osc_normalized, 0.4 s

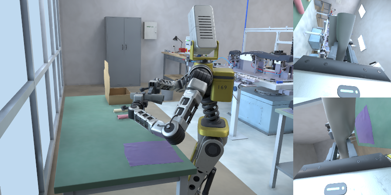R 336 30 215, 0 98 -18, 0 -18 -98, 30. L 371 40 214, 0 -98 18, 0 18 98, 28. Base. Camera 27 1472 580, 21 -95 -25, -97 -23 2

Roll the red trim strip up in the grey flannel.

[0.000, 0.000, 0.000, 0.000, 0.000, 0.000, 0.59, 0.000, 0.000, 0.000, 0.000, 0.000, 0.000, 0.17, 0.000, 0.000, 0.000]
